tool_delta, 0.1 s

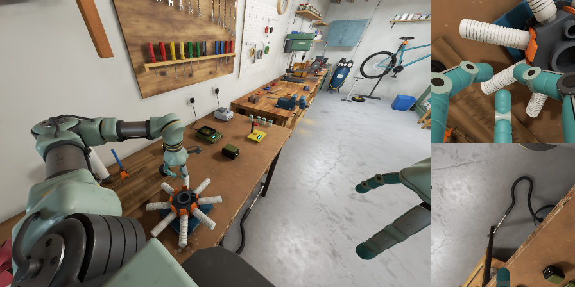R 301 258 109, 0 100 0, -79 0 61, 142, tips 0 -82 147, 71 41 147, -71 41 147. L -158 475 426, -5 100 5, 74 6 -67, 24, tips 0 20 146, 18 -10 146, -17 -10 146. Base. Head 38 36. Camera 632, 0 59 81, 100 0 0

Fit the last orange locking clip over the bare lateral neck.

R500500500500500500500 L459424512502500498499t500500500i500500500m500500500 B500500500
